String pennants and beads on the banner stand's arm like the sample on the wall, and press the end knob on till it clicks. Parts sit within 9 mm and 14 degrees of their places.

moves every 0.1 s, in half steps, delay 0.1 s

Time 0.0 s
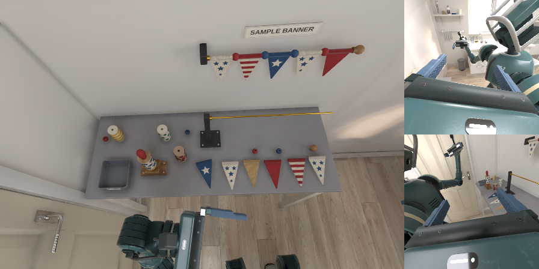C565 R623656254401507511511500599110e680720216 L517626243599507487486524404110e458694229

hold
B503502499
B512507495
B525514491
B536521487
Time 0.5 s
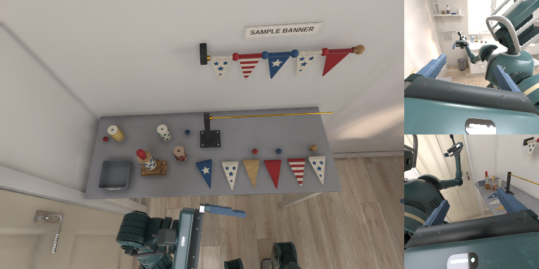C565 R622656256401507512512500599110e679720217 L516625246599507486485524404110e457694231

B544526484
B550529482
B552531481
B551530481
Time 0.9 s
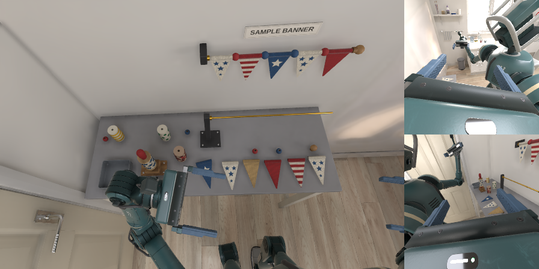C565 R612656272402507517517500598110e668720229 L505626268598507481480524405110e447694253

B547527482
B540523485
B530518488
B519511493
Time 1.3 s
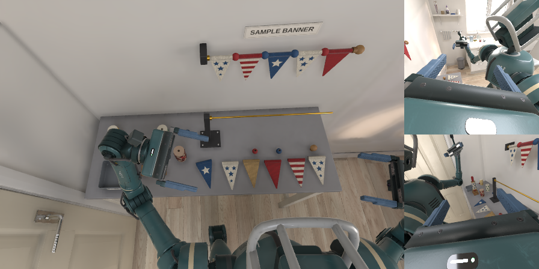C565 R603656288403507522522500597110e656720243 L496626290597507476475524406110e436694279

B508504497
hold
hold
hold
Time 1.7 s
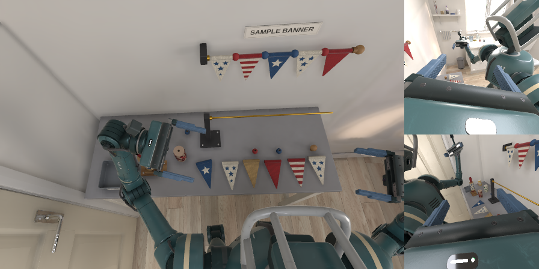C565 R602656290403507523523500597110e654720247 L495626293597507475474524406110e434694286

hold
hold
hold
L497516512500490507460
L492534526501480512460
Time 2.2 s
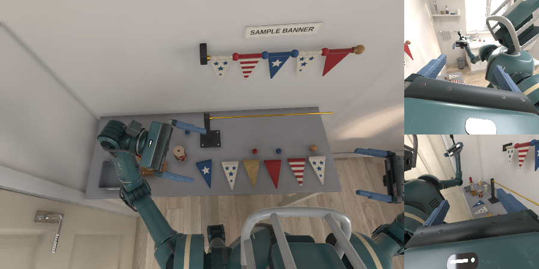C565 R602656290403507523523500597110e654720246 L495626293597507475474524406110e434694285

L488546534501474514460
L486552541502470519460
L486554541500468520463
L486554541497468520500
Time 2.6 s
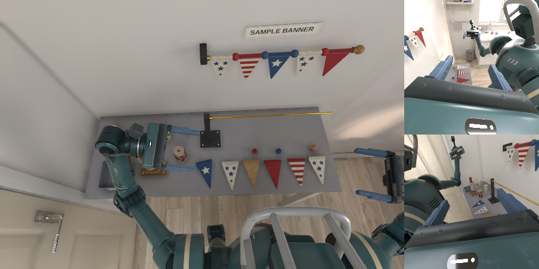C565 R602656291403507523523500597110e654720246 L492636301598520497492523403073e427696277

L486554541497468520500
L488556540497468520500
L488556540496468521500
L488556540495468519500
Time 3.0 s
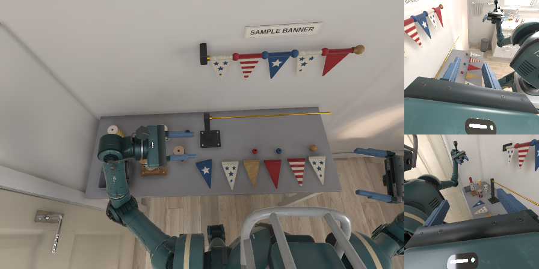C565 R602656291403507523523500597110e654720247 L490647309593532517510521403050e422697271

L486556541493466518500
L486556538491468517500
L486556538491468517500e488496481
L488558540489468519500
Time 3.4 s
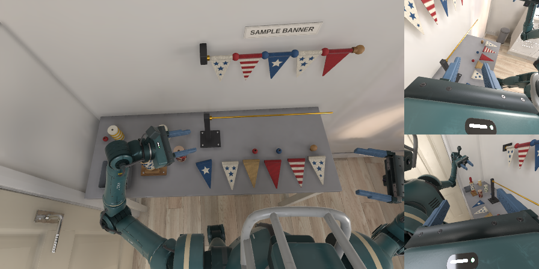C565 R601656290403507523523500597110e654720247 L487659318581546536531518407050e418697264

L488556540488468517500
L486556538488468514500
L486556538488468514500
L488556537485468514500
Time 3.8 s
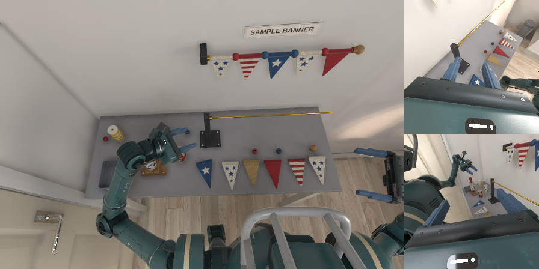C565 R602656290403507523523500597110e654720247 L483673328562560551554515417050e416695261

L488556537485468514500
L488558537484468512500
L488558537484468512500
L488558537483468511500
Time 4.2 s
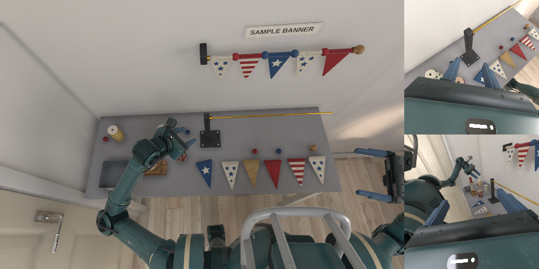C565 R602656290403507523523500597110e654720247 L481686336543571556571512431050e418695265

L488558537483466508500
L487558535483468508500
L488558534482468506500
L490558536482468506500
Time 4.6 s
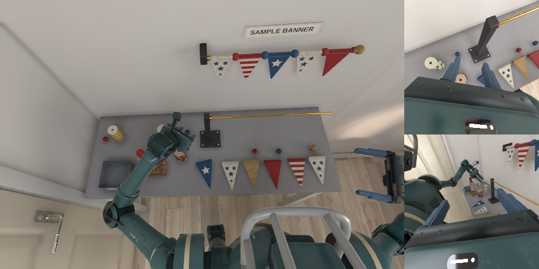C565 R602656290403507523523500597110e654720247 L478697343526580554584509446050e421697269

L490558536481468505500
L488558534481468505500
L488560534481468502500
L490560533480468500500
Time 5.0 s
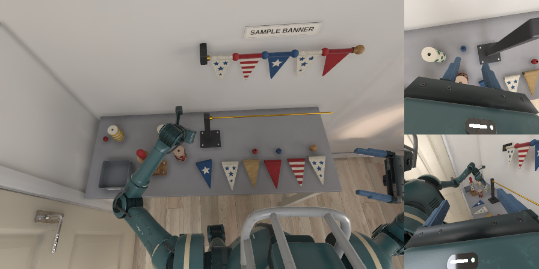C565 R602656291403507523523500597110e654720247 L476710351511588546594505467050e427699276

L490560533480468500500
L492560532482468499500
L492564532483470498500
L492568532486474498500e536518518
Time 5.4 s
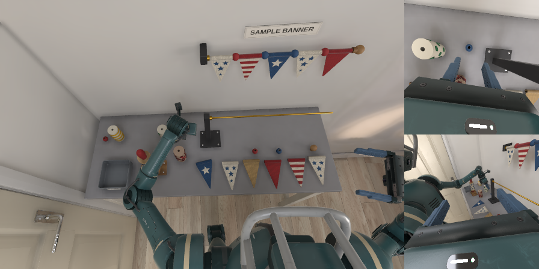C565 R602656291403507523523500597110e654720247 L474723359502594534600501491050e435702282

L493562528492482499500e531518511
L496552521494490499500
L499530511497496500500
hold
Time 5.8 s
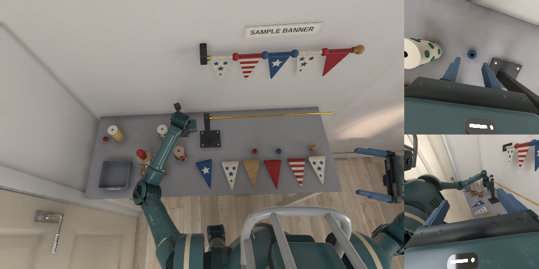C565 R602656291403507523523500597110e653720246 L472737365499597526600500505050e441705285

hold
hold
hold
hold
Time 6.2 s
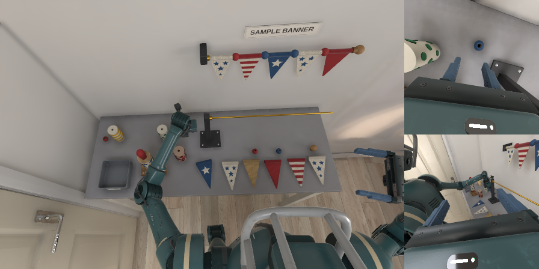C565 R602656290403507523523500597110e653720246 L472738365499597526600500506050e442705285

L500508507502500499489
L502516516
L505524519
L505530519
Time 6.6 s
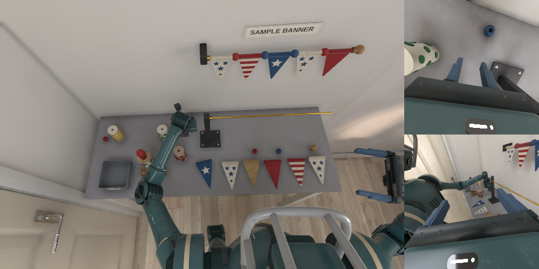C565 R601656290403507523523500597110e653720246 L472740367499597526600499506039e443706286

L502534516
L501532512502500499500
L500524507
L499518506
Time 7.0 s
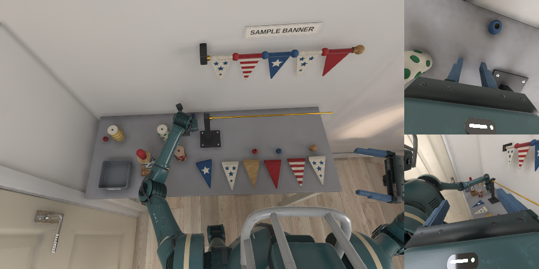C565 R602656291403507523523500597110e653720246 L473747371500596527600499506039e446707287

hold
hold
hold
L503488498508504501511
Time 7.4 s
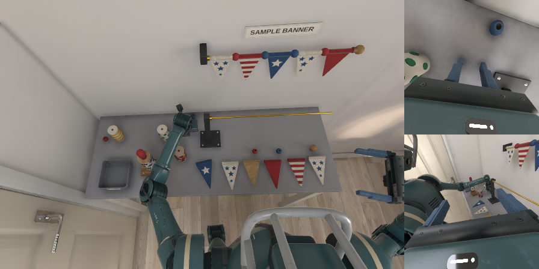C565 R602656290403507523523500597110e653720246 L473748371499596527600499506039e446707287

L506470495520508503500
L505454496526510505500
L503450500530512507500
L504456512532514506500
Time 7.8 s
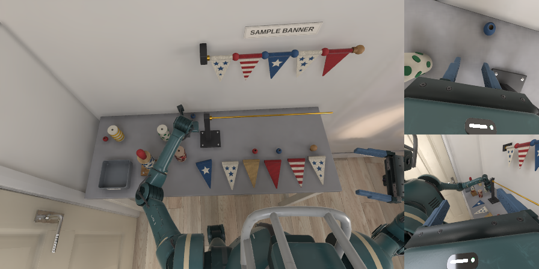C565 R601656290403507523523500597110e653720246 L474743370499592538600501501050e441708283

L505466526530514503500
L510484543526512498500
L517504555522510493500
L519518554514508492500
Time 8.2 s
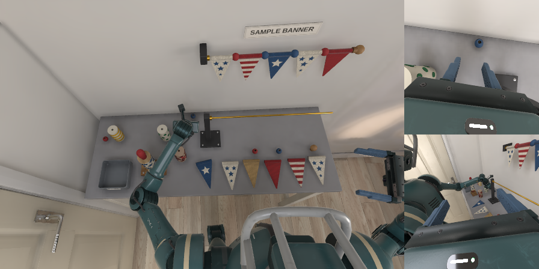C565 R602656290403507523523500597110e653720246 L475735376502581558600504492050e438708280

L517522545507506492500
L511514527504504495500
hold
hold
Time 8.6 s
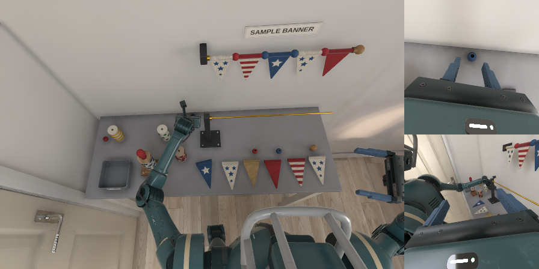C565 R602656291403507523523500597110e654720246 L478739385508577563599500487050e442709283

hold
L502514509500498500489
L503526520
L505532526
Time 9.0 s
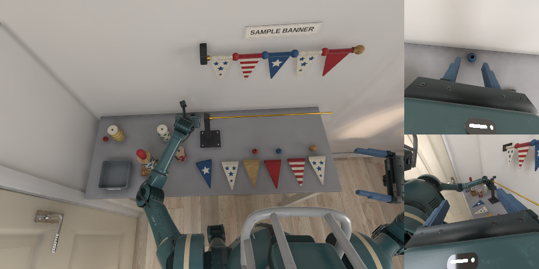C565 R602656290403507523523500597110e653720246 L478740386508577564599499488045e443710283

L504530525
L502522519
L501514512
hold
